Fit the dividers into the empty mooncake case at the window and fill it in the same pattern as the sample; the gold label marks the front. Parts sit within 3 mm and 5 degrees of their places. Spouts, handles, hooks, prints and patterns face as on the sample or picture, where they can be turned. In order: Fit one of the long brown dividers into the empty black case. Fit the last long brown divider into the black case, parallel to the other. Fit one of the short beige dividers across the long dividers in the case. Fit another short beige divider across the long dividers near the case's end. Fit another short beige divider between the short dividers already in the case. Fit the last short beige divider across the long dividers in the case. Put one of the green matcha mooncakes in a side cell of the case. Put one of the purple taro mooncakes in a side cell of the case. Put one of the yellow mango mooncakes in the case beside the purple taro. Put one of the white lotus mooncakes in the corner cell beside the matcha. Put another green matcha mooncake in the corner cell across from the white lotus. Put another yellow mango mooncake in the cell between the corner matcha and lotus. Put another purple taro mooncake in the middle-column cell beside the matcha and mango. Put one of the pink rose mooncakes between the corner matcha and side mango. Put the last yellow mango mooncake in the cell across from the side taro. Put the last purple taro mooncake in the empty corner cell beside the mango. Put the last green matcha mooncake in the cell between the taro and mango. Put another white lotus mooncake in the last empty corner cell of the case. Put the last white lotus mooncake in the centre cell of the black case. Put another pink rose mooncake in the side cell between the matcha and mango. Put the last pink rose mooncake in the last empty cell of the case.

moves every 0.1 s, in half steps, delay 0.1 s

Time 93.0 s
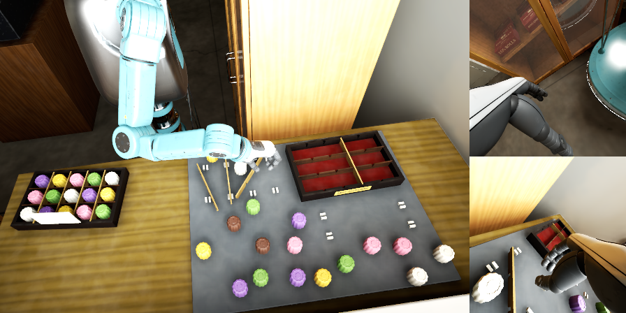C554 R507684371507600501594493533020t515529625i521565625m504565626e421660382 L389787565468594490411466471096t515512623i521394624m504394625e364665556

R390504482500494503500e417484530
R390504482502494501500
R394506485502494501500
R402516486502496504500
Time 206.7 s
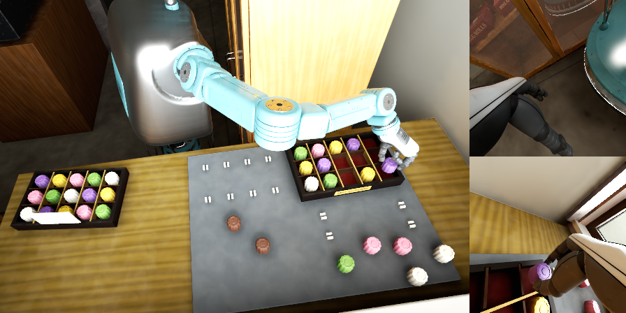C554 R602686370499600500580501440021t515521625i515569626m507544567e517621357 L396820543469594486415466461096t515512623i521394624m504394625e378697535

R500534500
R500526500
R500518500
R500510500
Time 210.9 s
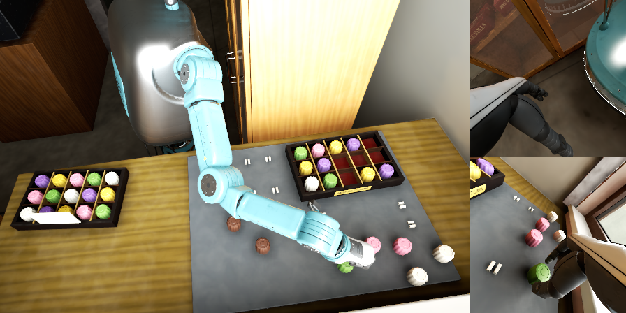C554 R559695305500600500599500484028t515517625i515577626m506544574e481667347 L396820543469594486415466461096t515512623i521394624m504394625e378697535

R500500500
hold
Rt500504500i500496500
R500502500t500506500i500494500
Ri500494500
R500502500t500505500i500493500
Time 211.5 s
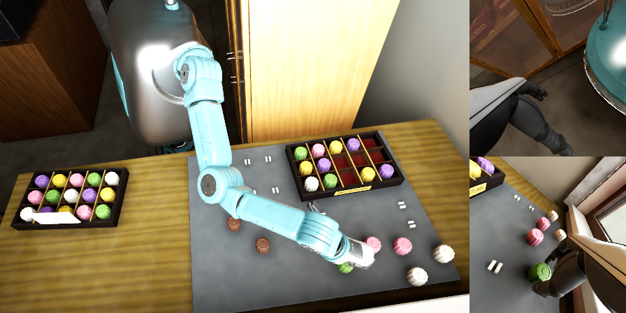C554 R559695305500600500599500484024t515520625i515574626m506544574e481667348 L396820543469594486415466461096t515512623i521394624m504394625e378697535

Rt500502500i500493500
Rt500504499i500495499m500500499
Rt501506498i501494498m500500497
Ri501495498
Rt500509499i500493499m500500497
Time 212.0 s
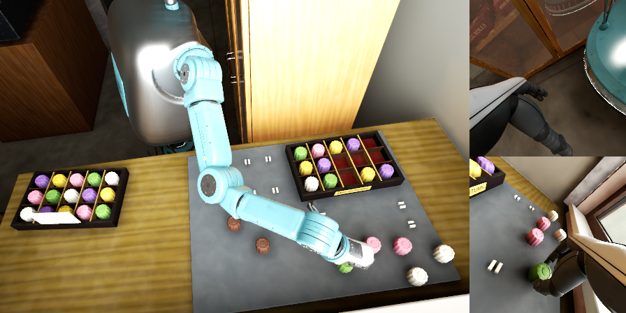C554 R559695305500600500599500484019t515522624i516570625m506544572e481667348 L396820543469594486415466461096t515512623i521394624m504394625e378697535

R500494500t500508499i500493499m500500497
R500484500
R500464500m500500497
R501448506500502500500
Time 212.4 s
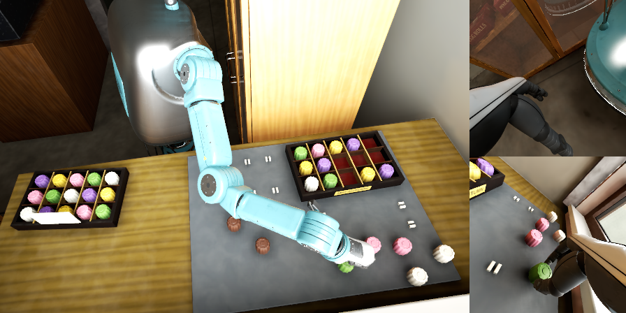C554 R559692305500600500599500484019t515523624i515570626m506544569e482666347 L396820543469594486415466461096t515512623i521394624m504394625e378697535

R510440533500508500500
R523444563500512500500e494496498
R532462587500516500500
R535482599500518500500
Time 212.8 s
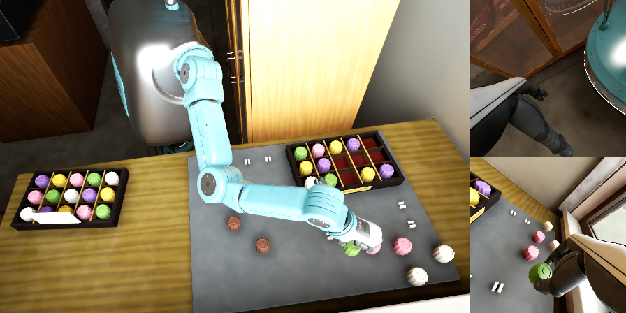C554 R563681316500600500597500476019t515523624i515570626m506544567e482665346 L396820543469594486415466461096t515512623i521394624m504394625e378697535

R536494605501518498500
R536498605501518498500
R536498605503518500500
R537498606503516500500
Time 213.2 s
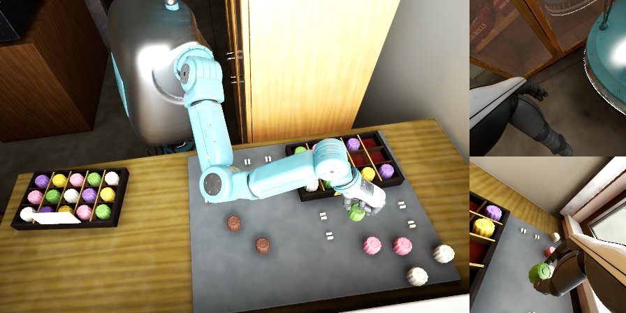C554 R571680339500600500593500463019t515523624i515570626m506544567e484666347 L395820543469594486415466461096t515512623i521394624m504394625e378697535

R536500605502516501500
R536500605500518500500
R536500605501518498500e551444496
R537500603501518498500
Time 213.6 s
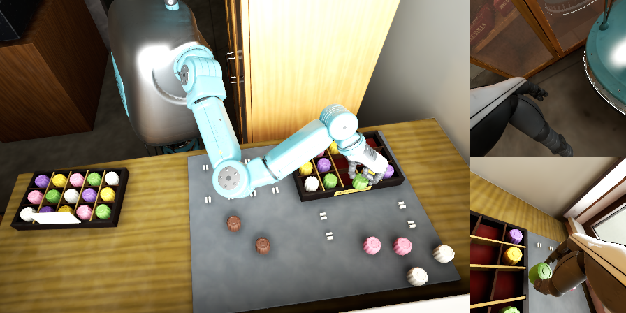C554 R579680362500600499588500452019t515523624i515570626m506544567e494658347 L396820543469594486415466461096t515512623i521394624m504394625e378697535

R535504597503516500500
R530506586503514500500
R522512564503512500500
R515516544501510498500
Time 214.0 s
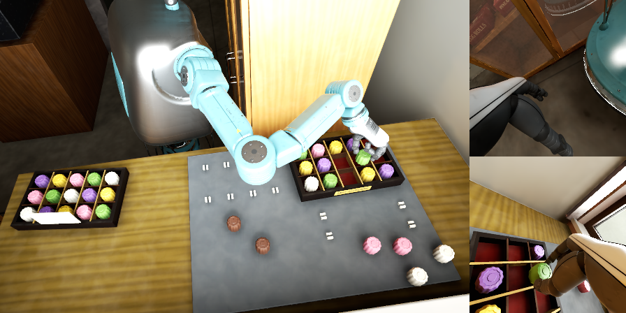C554 R585681380500600499582500443019t515523624i515570626m506544567e506637349 L396820543469594486415466461096t515512623i521394624m504394625e378697535

R507512523
hold
hold
R500498500502500501500
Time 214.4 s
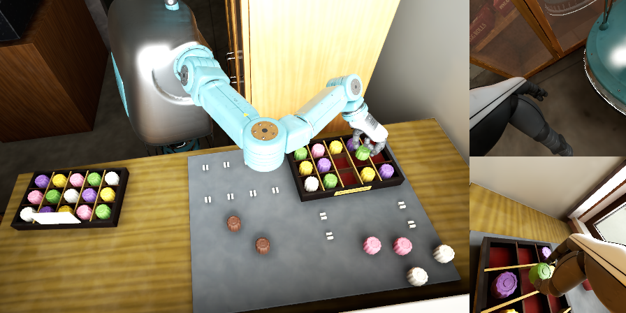C554 R586683382501600500581499441019t515523624i515570626m506544567e509631350 L396820543469594486415466461096t515512623i521394624m504394625e378697535

hold
hold
R501516498
R501532498499500502500
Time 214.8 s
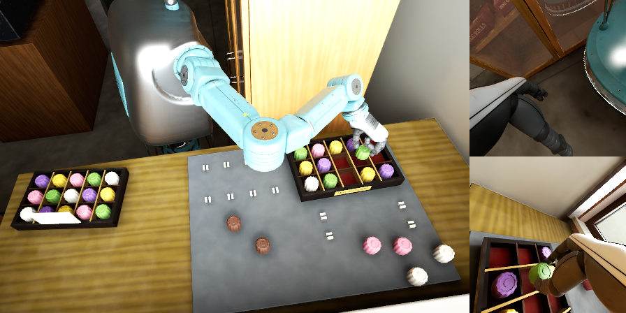C554 R586684382500600500581500441019t515523624i515570626m506544567e509631350 L396820543469594486415466461096t515512623i521394624m504394625e378697535

R500538500
R500534500
R500526500
R500518500
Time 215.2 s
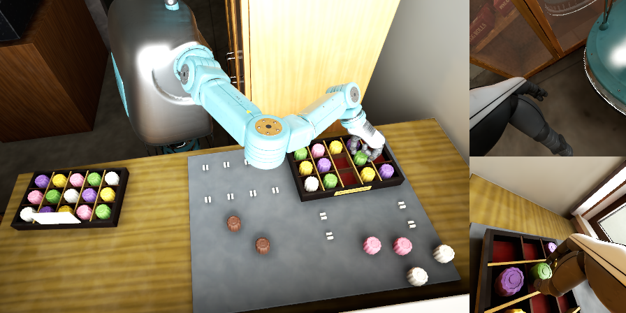C554 R586691382499600499580500441019t515523624i515570626m506544567e510629351 L396820543469594486415466461096t515512623i521394624m504394625e378697535

hold
Rt499507499i501492498m500500499
hold
hold
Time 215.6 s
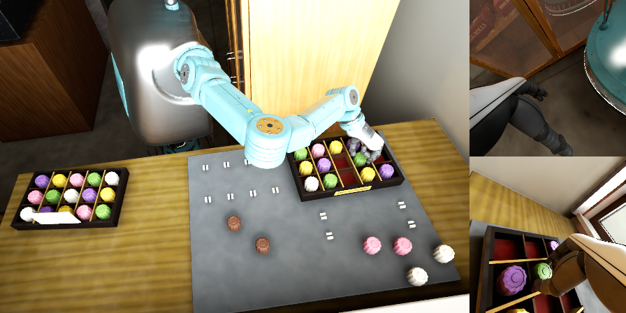C554 R586692382499600500580500441019t514523625i515569625m506544567e511629351 L396820543469594486415466461096t515512623i521394624m504394625e378697535

Rt500504500i500497500
R500498500t501501500i500501500m500500501
Rt501500500i500501500
Rt501499500i500502500
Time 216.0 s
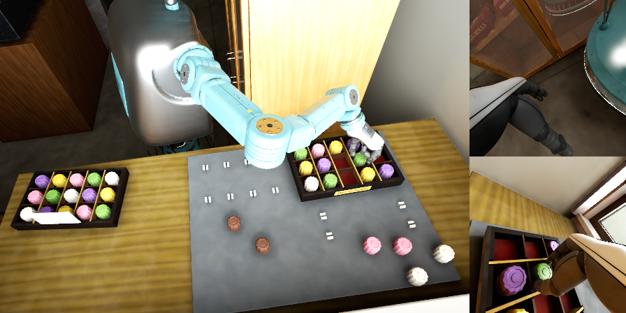C554 R586692382499600500580500441021t514522625i515571626m506544567e511629351 L396820543469594486415466461096t515512623i521394624m504394625e378697535

Rt500498500i500502500
R500498500t500497500i500503500
R500488500t500495500i500504500m500500502
R500476497t500497500m500500504
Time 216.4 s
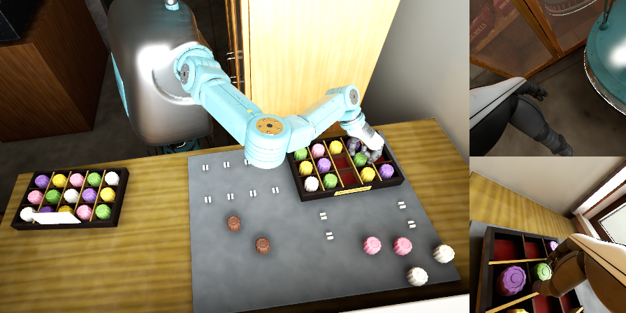C554 R586691382499600499580500441025t514519625i515574626m506544568e510629351 L396820543469594486415466461096t515512623i521394624m504394625e378697535

R502468491503502500500t501499500m500500505
R507468480505506496500m500500504
R520478457509516492500m500500503
R530490435513524490500
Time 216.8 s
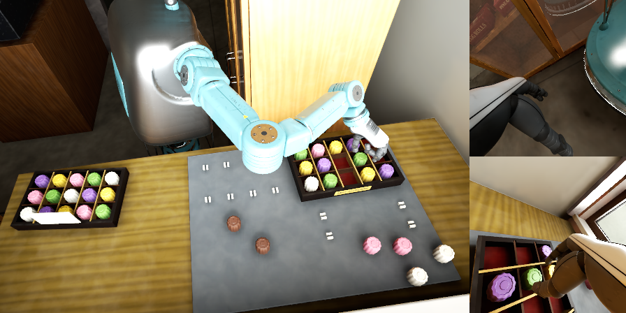C554 R587685379501600502578500438027t515518625i515576626m506544573e508632350 L396820543469594486415466461096t515512623i521394624m504394625e378697535

R536498419515528486500
R537500415515528484500
R535502414514528481500e486530495
R536500417513530480500e490518497
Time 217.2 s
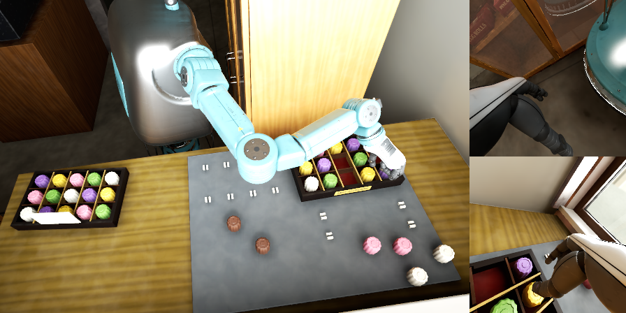C554 R595684363513598513564501424027t515518625i515576626m506543574e505641348 L396820543469594486415466461096t515512623i521394624m504394625e378697535

R536502417511530478500e496510499
R536500417511530478500
R536502417510530480500
R536502419509528479500
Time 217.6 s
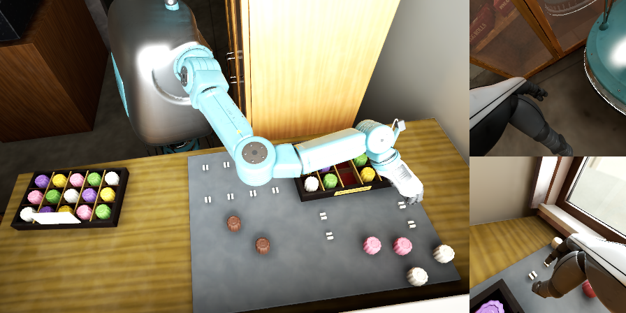C554 R605685343533593517544501410027t515518625i515576626m506543574e505642348 L395820543469594486415466461096t515512623i521394624m504394625e378697535

R536502419507528478500
R534502418507530478500
R534502415504530478500
R536504419503530477500
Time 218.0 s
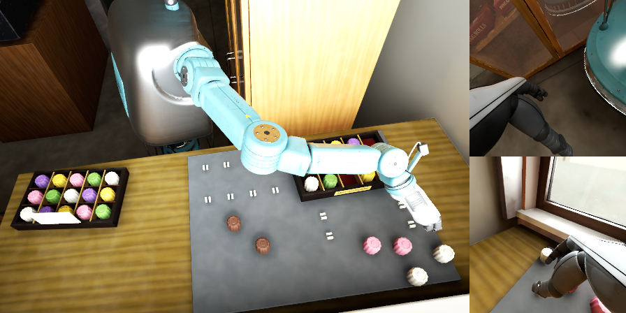C554 R612685324550585513524500403027t515518625i515576626m506543574e511628352 L396820543469594486415466461096t515512623i521394624m504394625e378697535

R536512429504528478500
R531520439502524481500
R523524457499520484500
R514526475500514490500
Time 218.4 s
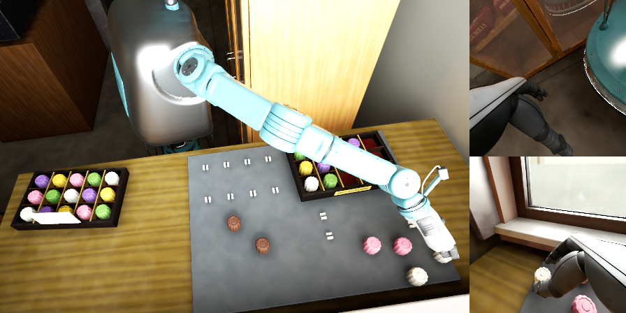C554 R619688311564577504506500400027t515518625i515576626m506543574e523630362 L396820543469594486415466461096t515512623i521394624m504394625e378697535

R505516486499508494500
hold
R500502500500500500500
hold
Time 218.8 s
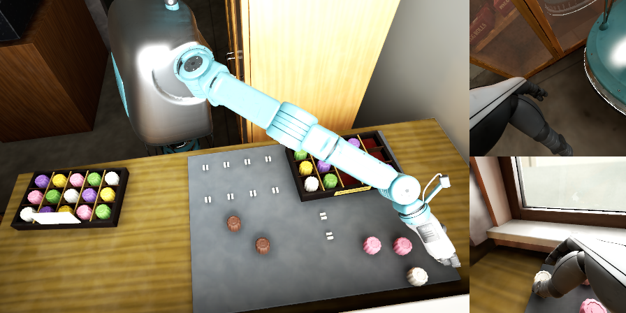C554 R620690309566575501503500400027t515518625i515576626m506543574e526632364 L396820543469594486415466461096t515512623i521394624m504394625e378697535

hold
R500514500t500499500i500501500
R500528500
R500528500e512512517
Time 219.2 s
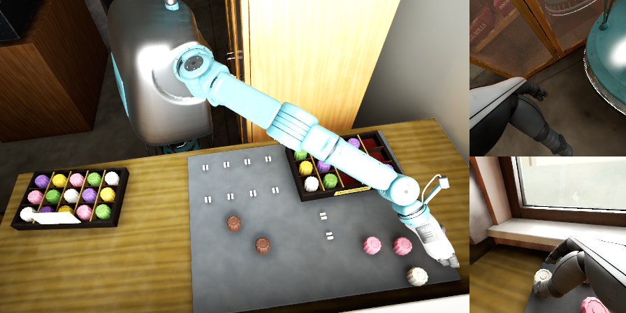C554 R620693309565576502503500400028t515517625i515577626m506544574e527634365 L395820543469594486415466461096t515512623i521394624m504394625e378697535

R500518500e515506516
R500506500e509500512
R500504500500500500500
hold
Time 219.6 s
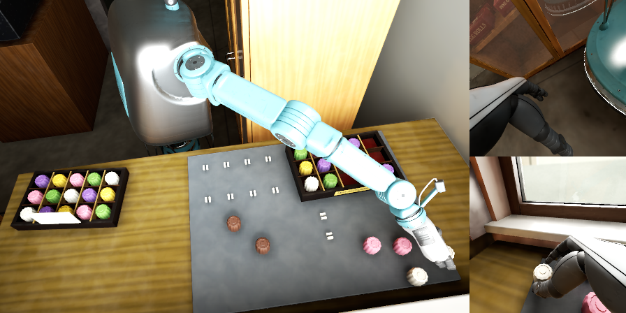C554 R620695309566575502503500400028t515517625i515577626m506544574e529635367 L395820543469594486415466461096t515512623i521394624m504394625e378697535

hold
R497502500t500504500i500496500
Rt500506500i500494500e505494506
R500502500t500506500i500494500
